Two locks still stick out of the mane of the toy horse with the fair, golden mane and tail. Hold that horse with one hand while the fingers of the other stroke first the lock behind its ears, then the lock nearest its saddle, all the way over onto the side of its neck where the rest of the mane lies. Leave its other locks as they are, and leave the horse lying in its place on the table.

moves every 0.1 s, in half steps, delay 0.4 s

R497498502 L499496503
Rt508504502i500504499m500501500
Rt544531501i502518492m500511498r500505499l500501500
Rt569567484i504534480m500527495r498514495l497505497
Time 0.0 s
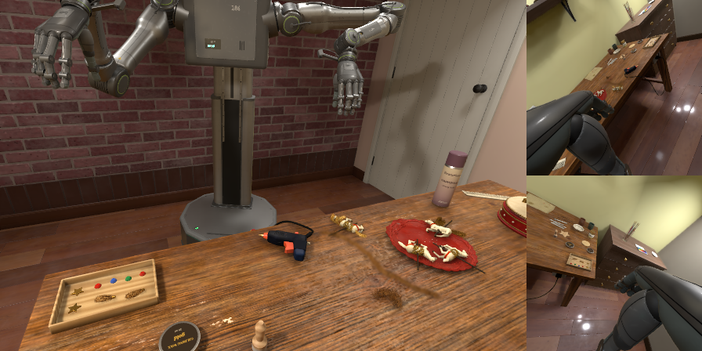C524 R385522431500600500496500400114t518487647i525624648m505625649r485625645l467623622e363531509 L570546509500600500504500600114t518513647i525376648m505376649r485375645l467377622e631463591

Rt560597460i506540471m500541486r496535482l492511492
R499498503t513604444i505529476m501543476r495535480l488519484
Rt480575455i503515485m501524484r496529479l489519482
Rt477536479m500512489r498511491l493511489
Rt487510496i501503497m500504496l497506494
Rt495496507i502493506m500469519r500487511l499501499
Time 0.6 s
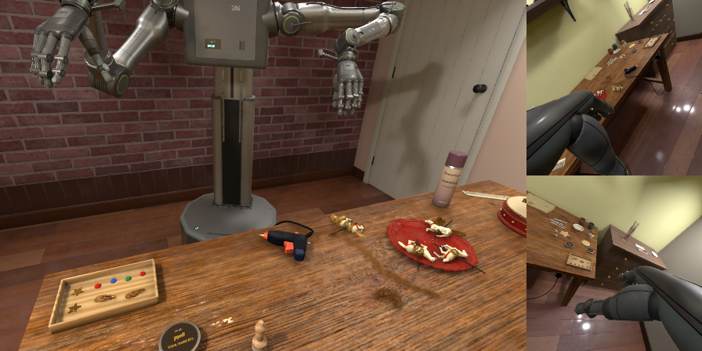C524 R385522431500600500496500400087t587548634i529654632m505652644r483642639l464627620e363531509 L570545509500600500504500600114t518513647i525376648m505376649r485375645l467377622e631463591

Rt490486516i503480516m500401517r504432524l503471516
Rt481479519i503477518m501373470r508385491l514419510
Rt472481514i502477513m501407434r508396442l519405470
Rt480487506i501486506m501465440r506446427l515437441
Rt490492503i500493502l508480453
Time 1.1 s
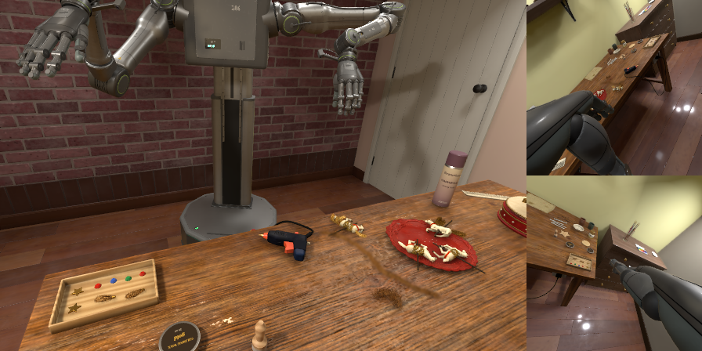C524 R385522431500600500496500400032t570620593i532666622m505673630r480666623l453643606e363531508 L570545509500600500504500600114t518513647i525376648m505376649r485375645l467377622e631463591

Rt498497500i500499499m500500492l504500483
Rt499497500i500501499m500501494l501501494
Ri500504498m500501495r500500499l500502497 Lm500502500
Rt500498499m500501497l500501497 Li498500500m500523498r500513501l500503501
Rt499500500i501505497l500500499 Li495500500m500552482r500549492l502526508
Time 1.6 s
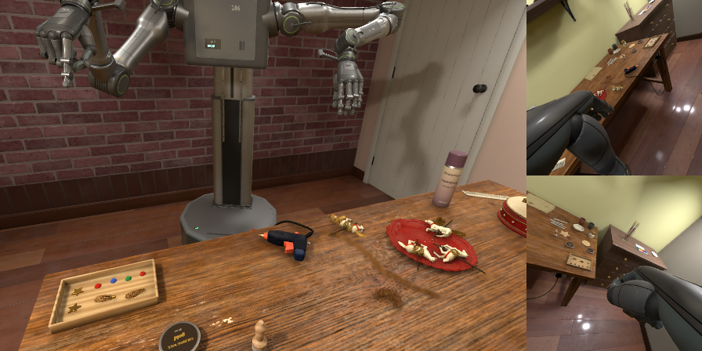C524 R385522431500600500496500400000t540595613i534628647m506546582r488545572l474544569e363531508 L570545509500600500504500600114t518513647i525376648m505376649r485375645l467377622e631463591

Ri501505497 Li494500499m502564454r502570465l507563495
Ri501505497 Li495500499m503547449r503560437l509572462
Lm502520463r503528444l505546445
Lr501506469l502514455
Lm500502492l500498483
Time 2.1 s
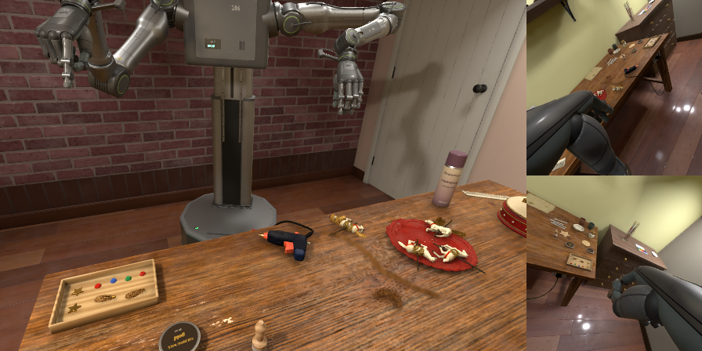C524 R385522431500600500496500400000t539593612i534626648m506548576r488545570l474545565e363531508 L570545509500600500504500600100t518513647i522376648m504415640r485408642l468393628e631463591

Lm500501495r500500498l501500498
Ll501500498
R497504502 L501502504e500508500
R497514502e502514499 L501512504e500518500
R498528504e502528499 L501524504l500500498e500532500
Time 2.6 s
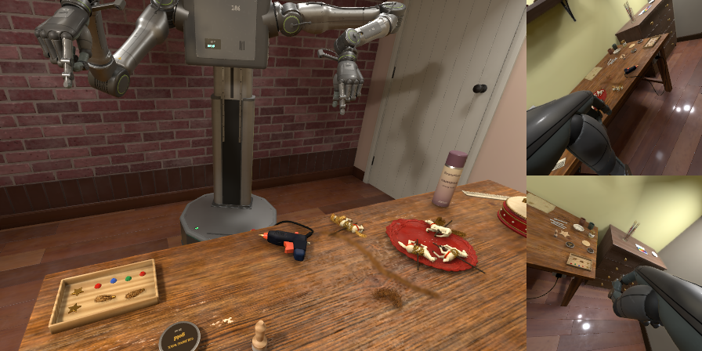C524 R385522431500600500496500400000t539593613i534626648m506548576r488545570l474545565e363531508 L570545509500600500504500600083t518513647i518376647m507448591r488453580l474454574e631463591

R498540504e503542501 L498538504e501552502
R499552503e503554501 L499552503e502576506
R498564501e502562503 L498564504e502604513
R498566501e502564503 L499564503e500602512
R497562502e502562503 L499560503e501590509
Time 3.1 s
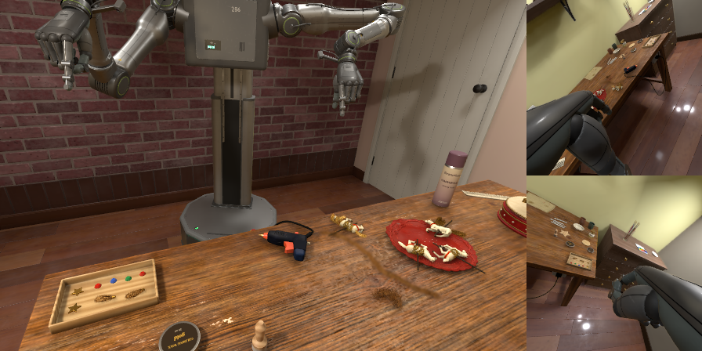C524 R385525431500600500496500400000t539593613i534626648m506548576r488545570l474545565e363535509 L570548509500600500504500600083t518513647i518376647m507449589r488452579l475454572e631467591

R498558504e503558501 L499556503e501576504
R497556502e503558501 L499554503e501568502
R498554501e502556499 L499552503e500558500
R498554501e503556498 L499552503e500560500
R499552503e502554496 L499550503e501554497
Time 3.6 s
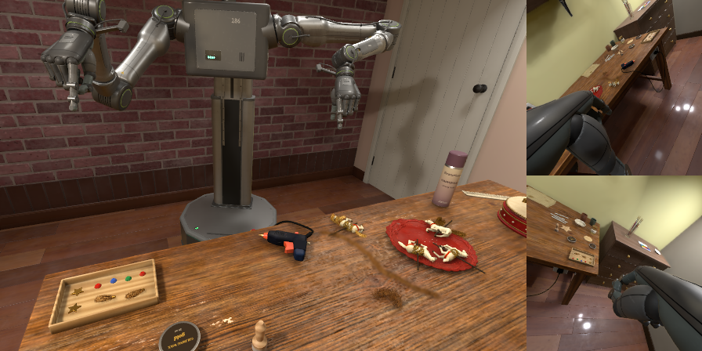C524 R385536431500600500496500400000t539593613i534626648m506548576r488545570l474545565e363545509 L570560509500600500504500600083t518513647i518376647m507449589r488452579l474454571e631481593

R499552503e502556499 L498552504e500558500
R499554503e502556499 L498552504e500560500
R498554501e502556499 L499554503e500564500
R497554502e502556499 L499552503e500560500
R497556502e502556499 L499554503e500564500
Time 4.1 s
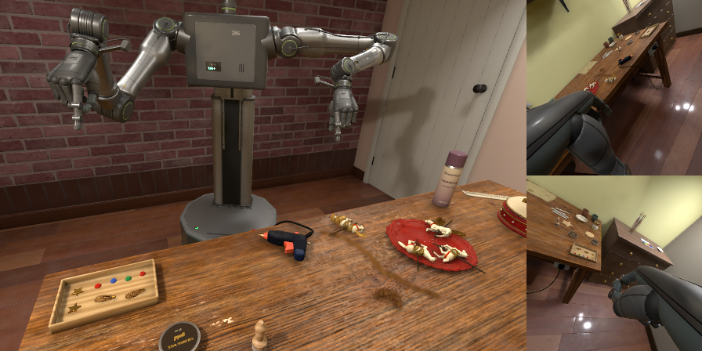C524 R385549431500600500496500400000t539593613i534626648m506548576r488545570l474545565e363558509 L570572509500600500504500600083t518513647i518376647m507449589r488452579l474454571e631495593

R497554502e502556499 L499552503e500560500
R499556503e502556499 L499554503e501566502
R499554503e502556499 L499552503e500562500
R499552503e502554499 L499550503e499554498
R498544501e499550496 L499544503e499530491
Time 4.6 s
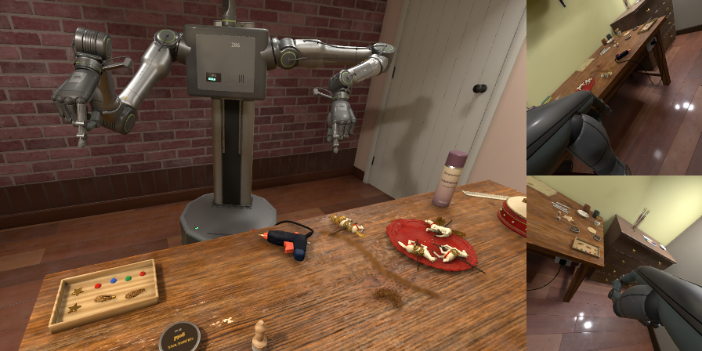C524 R385560431500600500496500400000t539593613i534626648m506548576r488545570l474545565e363569509 L570583509500600500504500600083t518513647i518376647m507449589r488452579l474454571e631506593

R498534501e500540493 L499532503e498504487
L499518503e498496489
Le498498494
hold
R498500504
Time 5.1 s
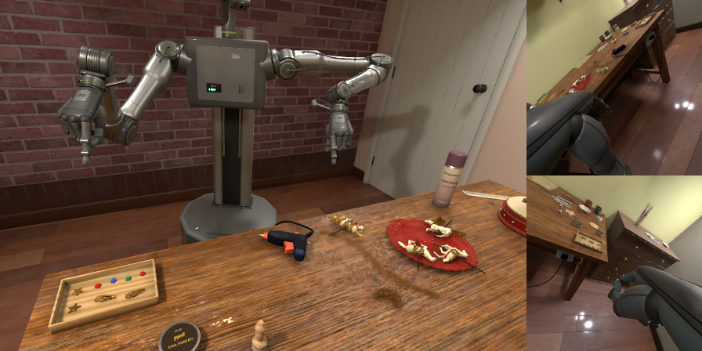C524 R385571431500600500496500400000t539593613i534626648m506548576r488545570l474545565e363580509 L570594509500600500504500600083t518513647i518376647m507449589r488452579l474454571e631514592

hold
hold
hold
hold
hold
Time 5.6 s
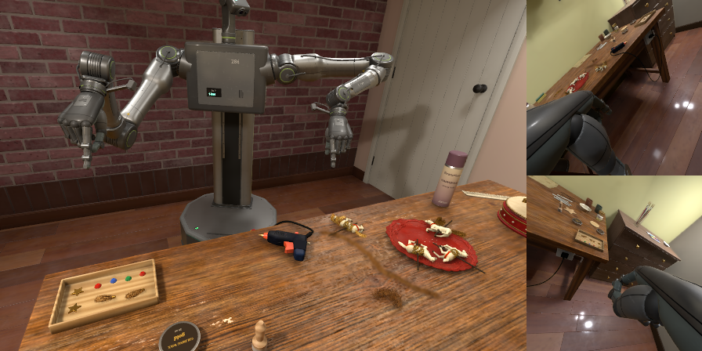C524 R385572431500600500496500400000t539593613i534626648m506548576r488545570l474545565e363581508 L570595509500600500504500600083t518513647i518376647m507449589r488452579l474454571e631513591

R506500501499498498500 L501496490500502500500t500499501i500508502
R513500498497496499500 L499494472499506498500t500495501i500511502
R527502494497492499500 L498490449499512498500t500492501i500513501
R538502492496488501500 L494488430501516497500t500489501i500511500
R546502489494486499500 L492486415502520499500t500490501i500511500
R550502489493484497500 L487486401502524499500t500494499i500510500
R554502488493482497500 L486484392501526497500t500496498i500511500
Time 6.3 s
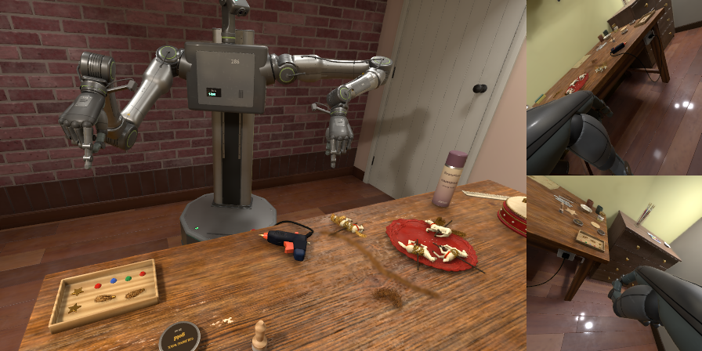C524 R386572431500600500498500400000t539593613i534626648m506548576r488545570l474545565e364581508 L570595506500600500505500600076t518511647i518385649m507449589r488452579l474454571e631517591

R561502487493480497500 L484482381501528497500t500494499i500511500
R565502486493480497500 L484482374501530497500t500491500i500511500
R567502485493478497500 L484482370502530496500t500490500i500511500
R568502487492478498500 L485482368502530496500t500489500i500511500
R568502487492478498500 L485482368499530496500t500489500i500511500
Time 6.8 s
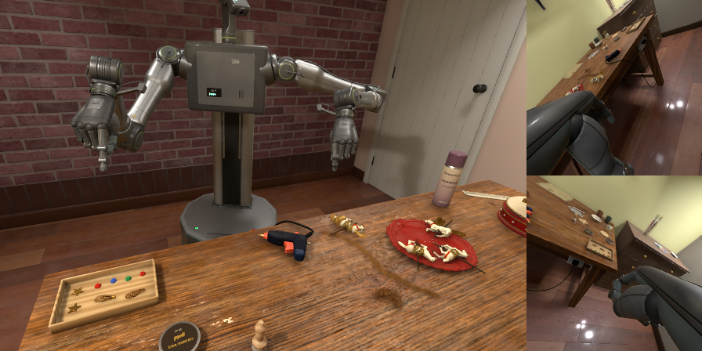C524 R396573428501600496508496400000t539593613i534626648m506548576r488545570l474545565e370583508 L569593488502600501520499598054t518498648i518403649m507449589r488452579l474454571e628547582

R569502485492478498500 L485482368499530496500t500489500i500511500
R567502485493480497500 L485484368499530496500t500489500i500505500
R568502484492478496500 L486486366499530496500t500489500i500504500
R567502485492478496500 L486486366499530496500t500489500
R568504487491478497500 L487488367499530496500t500490500
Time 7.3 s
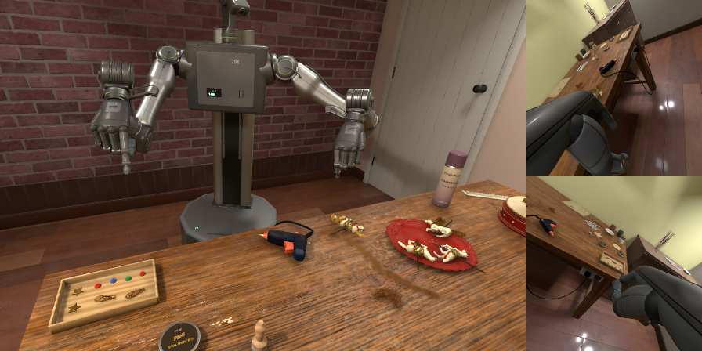C524 R411574424503600491524491403000t539593613i534626648m506548576r488545570l474545565e382584507 L566589459504600502541496591028t518481648i518421649m507449589r488452579l474454571e609572549

R568502487491478497500 L487490367499530496500t500496499i500507498m500499499r500500499
R568502487492478498500 L488492369499528496500t500501500i500501500m500499500
R565502486493480497500 L490496375499526496500t500499500
R561502487493482497500 L491498381498524494500t500496499i500502499m500500499
R553502489493484497500 L493504395498522494500t501485497i502513496m500500496r500499497l501499497
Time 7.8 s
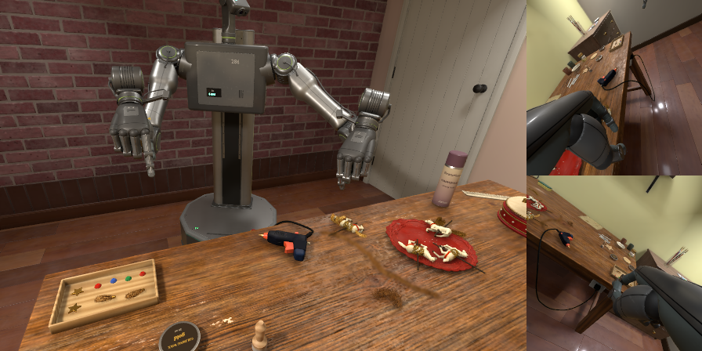C524 R425575420506599487538486409000t539593613i534626648m506548576r488545570l474545565e390584506 L564587432506600503560494580011t518466648i519426649m507449589r488452579l474454571e591572522

R548500490493484497500 L493510406498520494500t500499500i500499500m500501500r500500501l501500500
R542500491494486499500 L495514420498518497500t500500501i500499500m500500501r500500501
R534500494496488498500 L498518442498514497500t499506502i498491502
R524500496 L500520464498510497500m500500501
R513498498497496499500 L503518483i499496501
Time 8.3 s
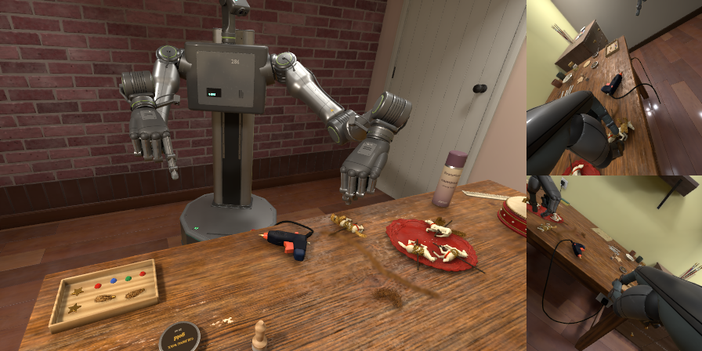C524 R438576417509598484549481415000t539593613i534626648m506548576r488545570l474545565e397583506 L561588408508600503573492568000t519458646i520434647m507448586r488452577l475453569e574559501

R507496500497498499500 L504512492
hold
hold
hold
hold
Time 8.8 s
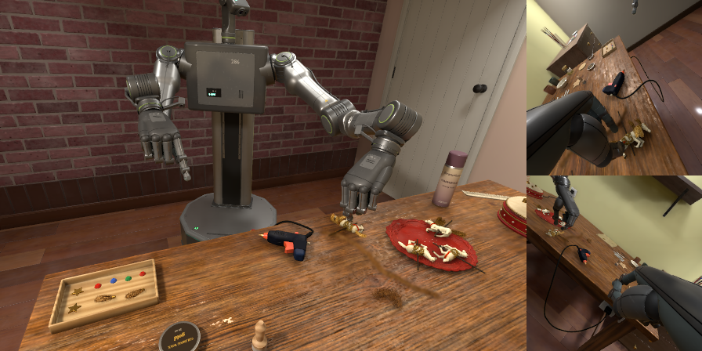C524 R443576416511598482554479418000t539593613i534626648m506548576r488545570l474545565e400583506 L561592400510600502577491563009t518463648i518426649m507448589r488452579l475454571e566551493

hold
hold
L499494506
R496496505 L497492507
hold
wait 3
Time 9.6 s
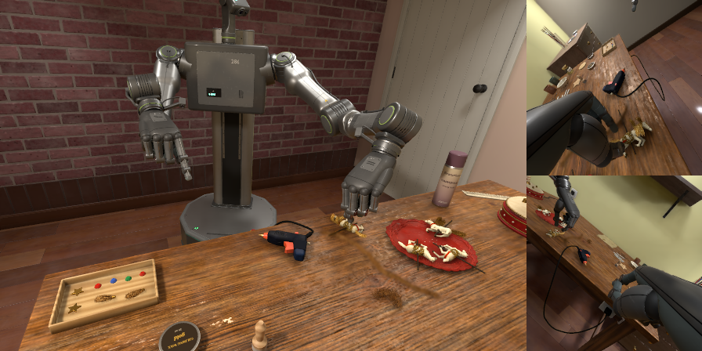C524 R443576416511598482554479418000t539593613i534626648m506548576r488545570l474545565e400583506 L561592400510599501577491563009t518463648i518426649m507448589r488452579l475454571e566551494

L499510506
L499522506
L499536506
L499540503
L499536503
L498526504
